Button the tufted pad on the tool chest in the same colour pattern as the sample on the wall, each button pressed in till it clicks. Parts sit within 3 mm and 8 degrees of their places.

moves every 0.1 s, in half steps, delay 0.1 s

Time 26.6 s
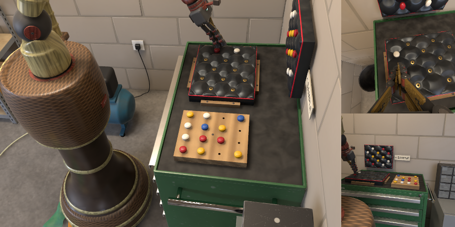C548 R524708528547587484469499405000e422570521

R473474400502516499500
R476486394500518500500
R479494395500518500500
R477498396498518501500
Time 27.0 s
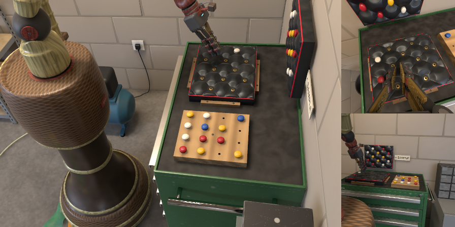C548 R518703508546587480459501409017e417565513

R476496394498518501500
R474496396497518500500
R473496394499518498500
R475498393500518500500
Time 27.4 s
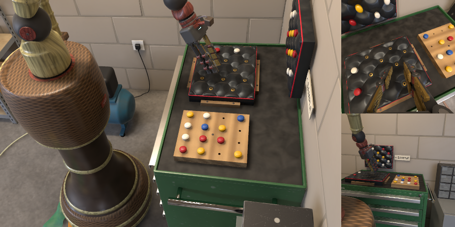C548 R513703486542587474448500415036e415564504

R476502394500518500500
R477506396498518501500
R476510397497518500500
R477512402497518500500
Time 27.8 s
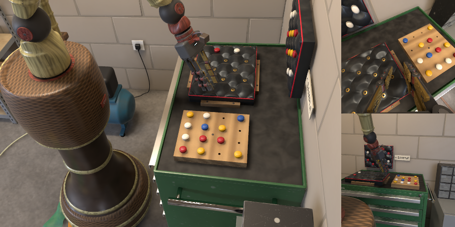C548 R508704465539587470437501422036e414564496

R476512407500518500500
R482508426500516500500
R486506446499512498500
R492502472497506500500
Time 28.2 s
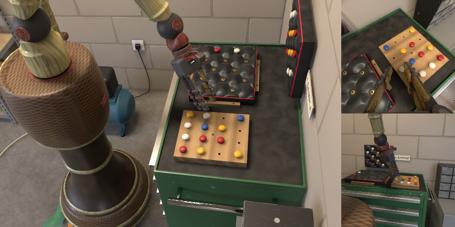C548 R504707445534587465428501431036e416567487

hold
R498496501
R498496501
R498500501
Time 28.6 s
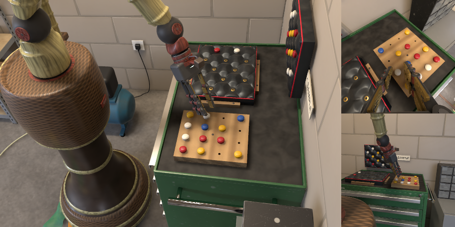C548 R503708442534587464427500432036e416567487

R497512503
R495526507
R497530505
R497526503
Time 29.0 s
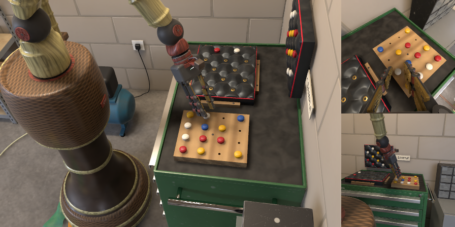C548 R503710443534587463427500432036e417569487

R497516500
R497510500
hold
R497502500
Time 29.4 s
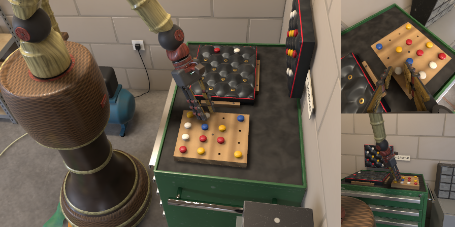C548 R503715443534587463427500432036e418572487

hold
R497502500500500500464
hold
hold
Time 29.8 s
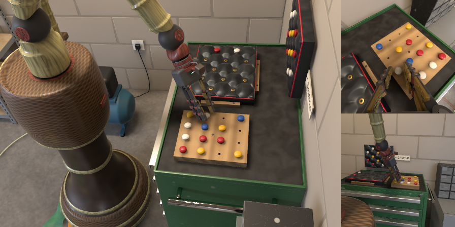C548 R503715443533587463427499432036e419572487

hold
hold
hold
hold
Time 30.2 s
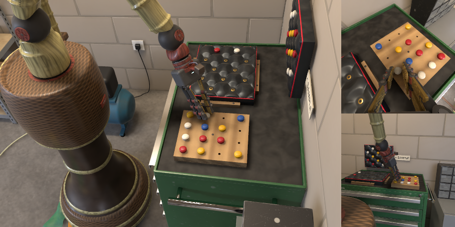C548 R503715443533587463427499432023e419572487

hold
hold
hold
R498494501
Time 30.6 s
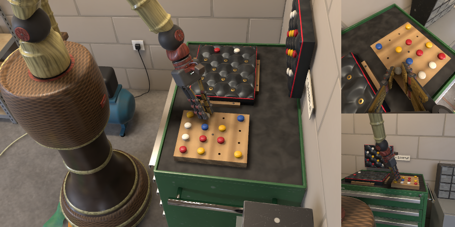C548 R503715443533587463427499432022e419573487

R498482501
R497464500
R497450500
R505450512500498500500
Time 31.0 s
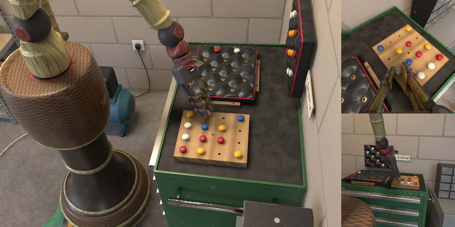C548 R503711443534587463427500432022e417570487

R517456533500494500500
R534466555500488500500
R548476578500484500500
R555486590500482500500
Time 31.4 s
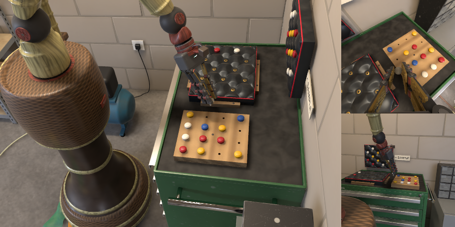C548 R508702451536587465431500428022e415565490

R556494594502482499500
R555496592502482499500
R554498591502482499500
R557498591502482499500
